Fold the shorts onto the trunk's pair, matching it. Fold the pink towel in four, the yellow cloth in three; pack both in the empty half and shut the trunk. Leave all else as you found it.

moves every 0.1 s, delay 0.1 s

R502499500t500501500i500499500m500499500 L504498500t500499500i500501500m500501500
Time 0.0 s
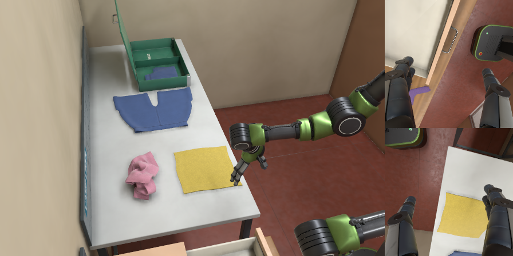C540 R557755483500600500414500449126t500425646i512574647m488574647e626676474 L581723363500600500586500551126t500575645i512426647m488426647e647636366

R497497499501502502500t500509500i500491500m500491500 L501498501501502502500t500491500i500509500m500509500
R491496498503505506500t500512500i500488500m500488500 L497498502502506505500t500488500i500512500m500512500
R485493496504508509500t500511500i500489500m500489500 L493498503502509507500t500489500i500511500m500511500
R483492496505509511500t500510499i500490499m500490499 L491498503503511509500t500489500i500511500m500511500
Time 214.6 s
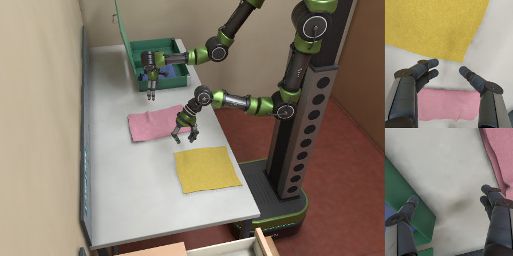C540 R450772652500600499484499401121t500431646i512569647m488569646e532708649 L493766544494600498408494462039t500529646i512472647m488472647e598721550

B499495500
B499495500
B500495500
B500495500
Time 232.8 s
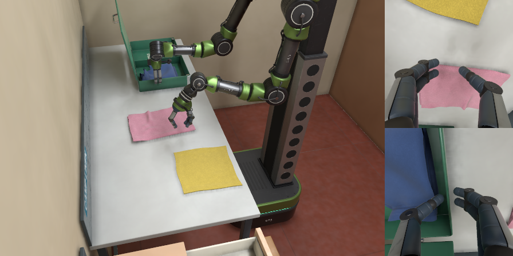C540 R452770674500600500523500403020t500481645i512518646m488518646e540714676 L488766571494600498408494462038t500528646i512473647m488473647e593721577

R502491498500499500500
R502485497500498500500i500502500m500502500
R502482497t500499500
R502481499500498500500t500499500
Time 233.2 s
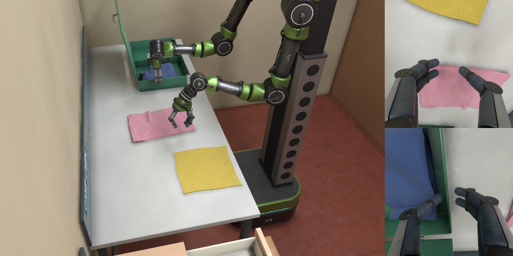C540 R452768674500600500524500403024t500479645i512520646m488520646e541714676 L488766571494600498408494462038t500528646i512473647m488473647e593721577

R502482499500497500500t500499500
R502485500500496500500t500498500i500501500m500501500
R503489499500493501500
R505493497500490501500t500498500i500502500m500502500
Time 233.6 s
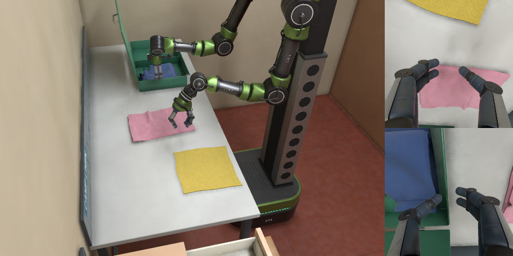C540 R452762674500600500527500404027t500477645i512521646m488521646e541715676 L488766571494600498408494462038t500528646i512473647m488473647e593721577

R507495493500486501500
R510496489500483501500t500498500i500502500m500502500
R513497484500480501500
R517497480500479501500t500498500i500502500m500502500 L502499501
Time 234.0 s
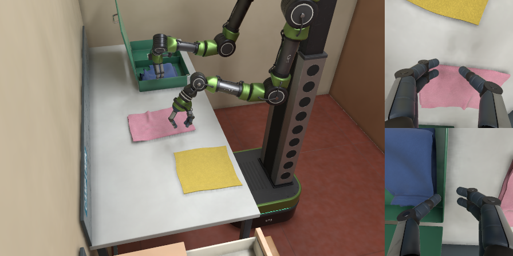C540 R454760672499600500540500409031t500475646i512523646m488523646e545716676 L488765571494600498408494462038t500528646i512473647m488473647e593721577

R519497476500479501500 L503499504
R521498474500479501500t500498500i500503500m500502500 L504499507t500501500i500499500m500499500
R522499473500479501500i500502500 L506499509
R521499473500479502500t500498500i500502500m500502500 L507499510500501500500
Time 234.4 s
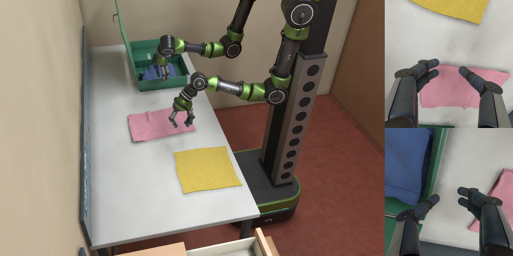C540 R460759664498600500562501421034t500473646i512525646m488525646e553718676 L489765572494600498408494462038t500528646i512473647m488473647e594721577

R521499473500478502500 L508499511
R521500473500478501500i500501500m500502500 L508500512t500501500i500499500m500499500
R521501472500478501500i500501500 L508500513500501501500
R522501471500477501500t500499500i500501500 L508500513t500501500i500499500m500499500
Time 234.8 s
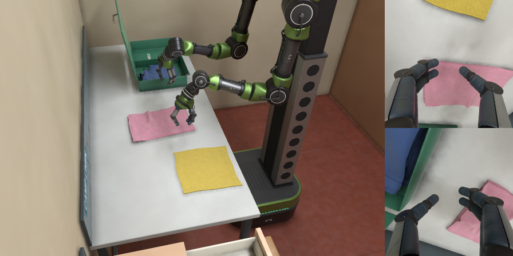C540 R466759655496600500579503439038t500472646i512527646m488527646e561720678 L491765575494600498407494463039t500529646i512472647m488472647e596721577

R523503469500477501500i500501500m500501500 L508499513500501501500m500499500
R523503469501477501500t500499500i500501500m500501500 L508499513500501500500t500501500i500499500m500499500
R523505468501478501500t500499500i500501500 L508499513m500499500
R522505470500478502500t500499500i500502500m500501500 L508500512500501500500t500501500i500498500m500499500
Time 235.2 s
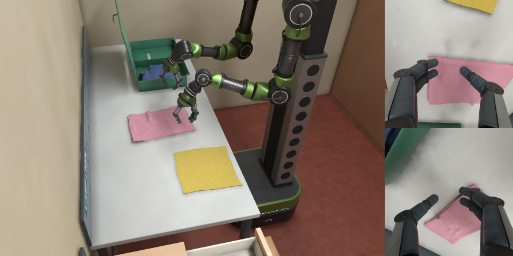C540 R473760644495600500593504463040t500471646i512528646m488528646e567721679 L493765580493600498407493464041t500530646i512472647m488471647e599722577

R521507471500478501500i500501500 L507500511t500501500m500499500
R519507474500478501500t500499500i500501500m500501500 L507500510
R517507477500479501500i500501500m500501500 L506501509500501500500
R514507482500481501500 L506503508
